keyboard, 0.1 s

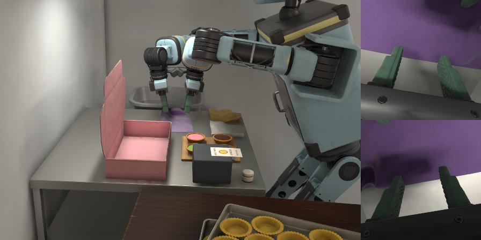R -44 520 1547, 19 98 1, 5 0 -100, 49. L 41 520 1547, -18 98 -2, -5 1 100, 49. Base. Camera 580, 1 35 94, 100 -3 0

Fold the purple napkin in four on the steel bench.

R> f8 q1 L> a1 f9 w1 q1
